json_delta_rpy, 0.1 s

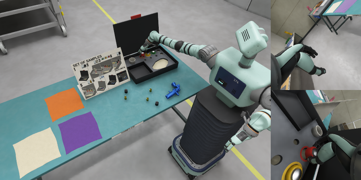R 159 -826 73, -1 -20 -98, 100 -4 0, 33, tips 12 15 104, 18 59 105, 3 60 106. L 358 270 304, 0 0 -100, -100 0 0, 50, tips 13 -8 105, 18 -71 105, 4 -71 105. Base. Camera 969 376 1180, -34 -57 -75, -85 52 0

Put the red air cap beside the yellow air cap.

{"right": {"position": {"x": 0.3, "y": 0.5, "z": -1.6}, "grip": 0.22}}
